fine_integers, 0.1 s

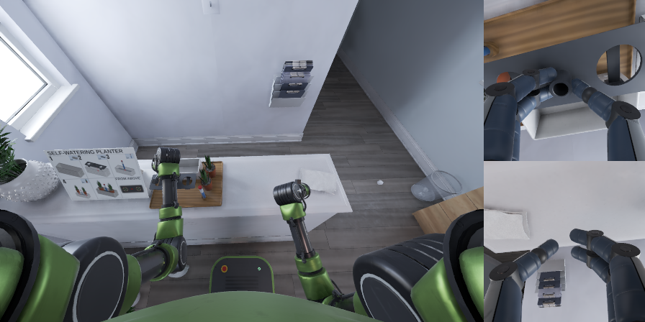R 446 -227 170, 50 0 -87, 0 100 0, 13, tips 0 -16 145, 12 15 146, -12 15 146. L 511 355 141, 0 0 -100, 29 96 0, 15, tips 0 15 144, 12 -17 146, -12 -17 146. Base. Head 0 56. Camera 103 0 910, 56 0 -83, 0 -100 0
44648,-22672,16961,24,26213,-25,1339,0,-1570,14546,1151,1479,14623,-1152,1479,14624,51124,35496,14063,-4642,-31059,-17,1498,0,1478,14425,1152,-1731,14606,-1151,-1729,14613,0,0,0,-11,9766

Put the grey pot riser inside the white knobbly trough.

44687,-22657,16947,24,26212,-23,1385,0,-1648,14569,1152,1514,14636,-1151,1515,14636,57201,35912,15423,-4765,-30974,-5,33,0,224,13875,1152,-668,14258,-1151,-643,14252,25,24,-4,-26,9767
